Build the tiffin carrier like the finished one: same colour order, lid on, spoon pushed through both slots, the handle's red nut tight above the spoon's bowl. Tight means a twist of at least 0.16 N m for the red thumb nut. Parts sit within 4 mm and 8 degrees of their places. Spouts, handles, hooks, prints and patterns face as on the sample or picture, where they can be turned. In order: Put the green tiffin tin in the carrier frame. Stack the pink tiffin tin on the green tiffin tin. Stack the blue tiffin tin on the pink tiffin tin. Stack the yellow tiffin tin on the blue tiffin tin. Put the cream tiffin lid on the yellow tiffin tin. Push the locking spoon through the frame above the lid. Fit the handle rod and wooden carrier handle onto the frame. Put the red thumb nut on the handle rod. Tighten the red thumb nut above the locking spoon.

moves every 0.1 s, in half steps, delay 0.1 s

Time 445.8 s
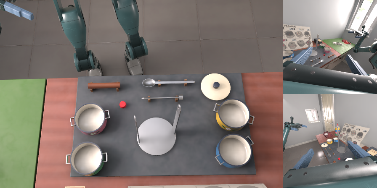C568 R431657382590518461463486408110e355718405 L547664408427514433432496573110e561711488

hold
B503502498
B511508494
B521516488
B530523482
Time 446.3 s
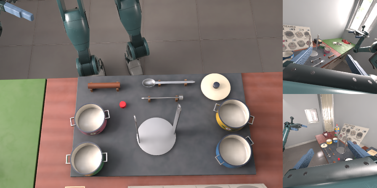C568 R432657381590517460462486409110e356718404 L548663405426514434433497574110e562711486

B537528478
B541530476
B541530476
B538528477
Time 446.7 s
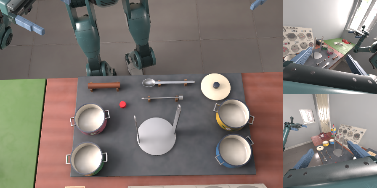C568 R442657368587518454456486411110e366718398 L559664385422514439438496578110e577711467

B532525480
B523518485
B514511491
hold
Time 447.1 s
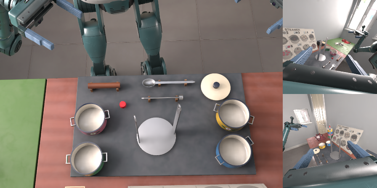C568 R448657358584518449451486414110e375718391 L566664369419514443442496582110e590711448

hold
hold
hold
hold
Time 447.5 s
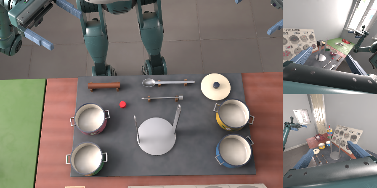C568 R448657359584518449451486414110e376718391 L566664368419514443443497582110e591711446

hold
hold
R500514490502500501460 L496512488501498498460
R502530477505502503460 L495528472503494495460
R502552462507504507460 L489548453506488492460
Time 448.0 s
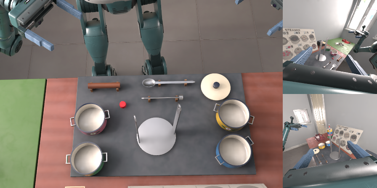C568 R448658358584518449451486414106e376719392 L566665367419514443442497581109e591712446

R503570451510506510460 L487564439508484489460
R504584442514508512460 L485574428512478484460
R502588438516510516460 L486578422514474483460
R502590438517510517460e506514512 L486580422515472482460
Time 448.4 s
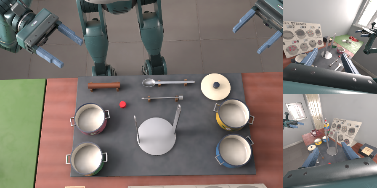C568 R449672347580527447448489415070e376723397 L563678355428525435433497574072e590713446

R502590438518510515467 L488580423517472483465
R502592438518510515500 L488582423519472484500e498498472
R501590440517510514500 L488580423519472484500e492502460
R502590438517512514500 L487580425519472487500e486504451
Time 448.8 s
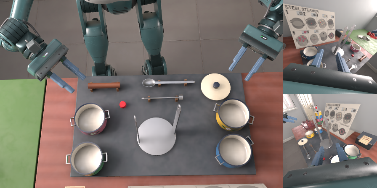C568 R450691334572544447443494418034e378726399 L560695338446542427419498559036e590712442

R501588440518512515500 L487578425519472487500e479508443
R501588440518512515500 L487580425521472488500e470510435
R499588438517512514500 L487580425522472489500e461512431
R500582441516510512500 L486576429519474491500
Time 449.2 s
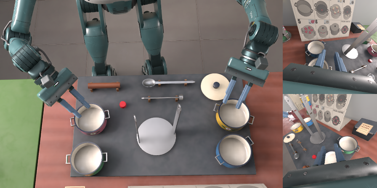C568 R450710320562558448437498422028e381726396 L558713322466557426409500542028e586713430

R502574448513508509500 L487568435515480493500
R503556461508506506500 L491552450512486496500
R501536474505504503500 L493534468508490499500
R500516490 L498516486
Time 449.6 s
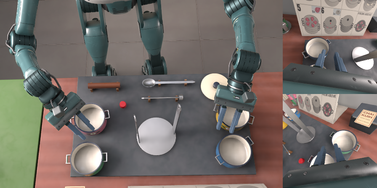C568 R451726309555567450432501426028e386726393 L555727309479568429404500528028e577715417

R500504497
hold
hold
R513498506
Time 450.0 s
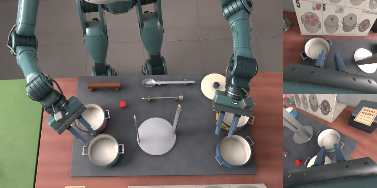C568 R451728307554568451432501427028e387726392 L555729307481569430403500526028e576715416

R526498511
R545496517 L500500500
R555494522e534512497
R547496521
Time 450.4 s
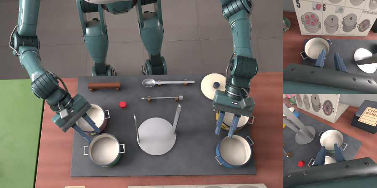C568 R456728309554568451432501427028e389726392 L555729307481569430403500526028e576715416

R533498516
R517498507
hold
hold
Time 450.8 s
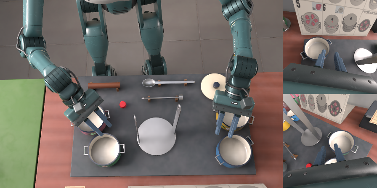C568 R464727313554568450432501427028e394728392 L555729307481569430403500526028e576716416

R509514494
R519530487499500502500
R529544479
R533550474
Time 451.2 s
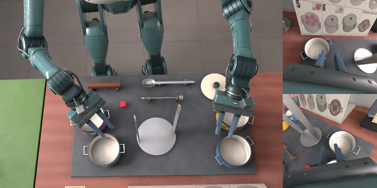C568 R465730311553568450432500427028e395728392 L555729307481569430403500526028e576716416

R528542478
R519528484
R509514491
hold
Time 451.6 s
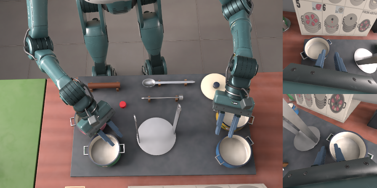C568 R471739306553568450432500427028e400729391 L555729307481569430403500526028e576716416

hold
R499500502500500500472
hold
hold
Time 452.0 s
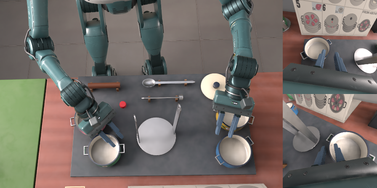C568 R472739306553568450432500427022e401729391 L555729307481569430403500526028e576716416

hold
hold
hold
hold
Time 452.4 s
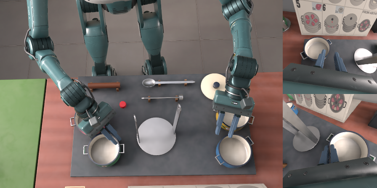C568 R472739306553568450432500427006e401729391 L555729307481569430403500526028e576716416

hold
R501484498
R503464495
R510438485
R516420477500498500500e526466457
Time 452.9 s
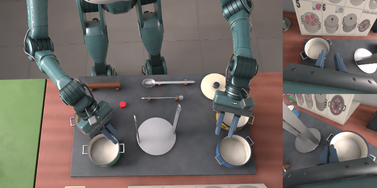C568 R472734306553568450432500427006e401728389 L555729307481569430403500526028e576716416

R522412472499496502500
R526406467499494502500
R527404465499494502500
R528402464499494502500
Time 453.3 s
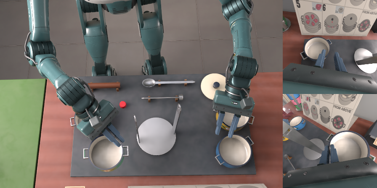C568 R477715299554569452434500425006e407719379 L555729307481569430403500526028e576715416

R528402464498494503500e543424450
R530402465499494502500e547420455
R533402467499494502500
R534400473499494502500
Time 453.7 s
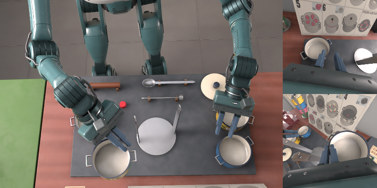C568 R483694292555570455438498422006e415702368 L555729307481569430403500526028e576715416

R540400484499494502500
R547404499498494503500
R556418525498494503500
R561436548499494502500e542462500
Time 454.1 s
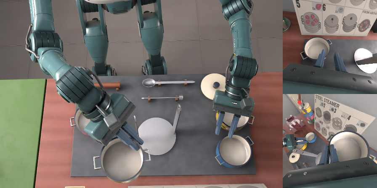C568 R493674290556571457442497419006e424683362 L555729307481569430403500526028e576715416

R557462562499496502500e534496507
R549484569499496502500
R541502573499496502500
R537508573500494500500
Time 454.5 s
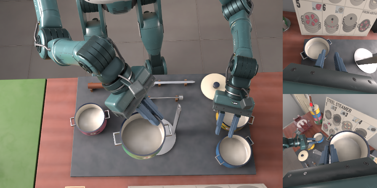C568 R504667304556571458444495417006e432679363 L555729307481569430403500526028e576716416

R537514573
R536518570500496503500e501520506
R529524552e498516503
R515522530
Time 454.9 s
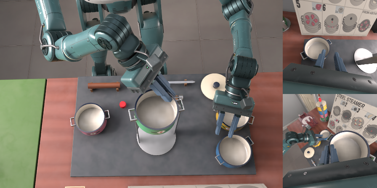C568 R512671319557572460447495416006e433685364 L555729307481569430403500526028e576716416

R505516511
R500504503
hold
hold
R497512500500498500500
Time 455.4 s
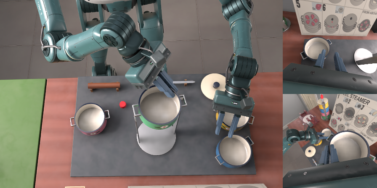C568 R513673321557572460447495415006e433688365 L555729307481569430403500526028e576716416

R496524502501496498500
R497530500
R498528499
R500526500
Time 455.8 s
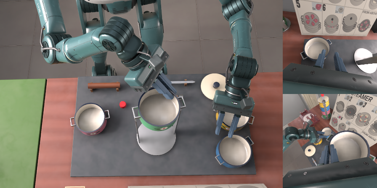C568 R513678321558572462448496414006e431691365 L555729307481569430403500526028e576716416

R499522502
R496514499
R493508500
R496512499502500494500
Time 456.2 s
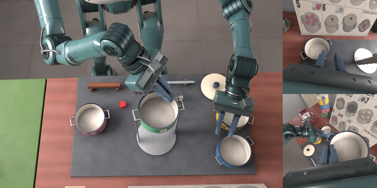C568 R512682321558572462448496414006e430694366 L555729307481569430403500526028e576716416

R498522499504500488500
R500538500502500490500
R502552501
R502570501e489546522
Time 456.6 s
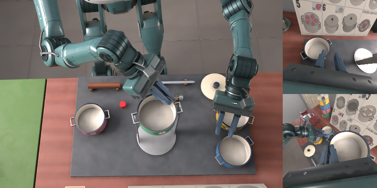C568 R512687321562569463448501414006e427700368 L555729307481569430403500526028e576716416

R500582500e486552527
R500592500e482552529
R500594500e482550529
R500598500e483548532
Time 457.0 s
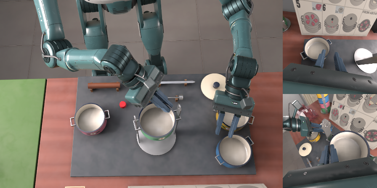C568 R512704321563569463448501414006e424710373 L555729307481569430403500526028e576716416

R500598500
R500592500
R499586502
R497564500
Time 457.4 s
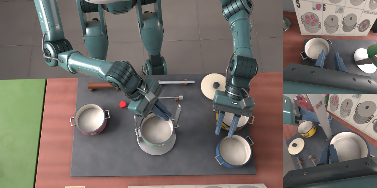C568 R512725321563569463449501414006e421720380 L555729307481569430403500526028e576716416

R499546502
R500530500
R500520500
R500512500
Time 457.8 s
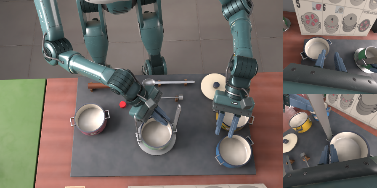C568 R512737321563569463448501414006e419723383 L555729307481569430403500526028e576716416

R500506500500500500522
hold
hold
hold
